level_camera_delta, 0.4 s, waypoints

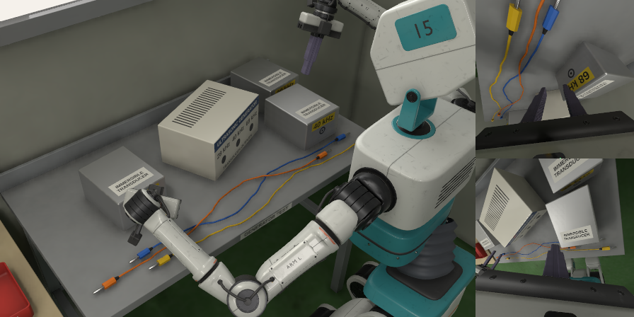R 214 814 1397, -26 92 -30, 93 32 17, 0. L -201 970 977, 3 67 75, -97 -15 17, 44. Base. Camera 1919, 0 64 77, 100 0 0

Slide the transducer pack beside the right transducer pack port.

R449530529533472498500 L486505473455518518500 B500500500
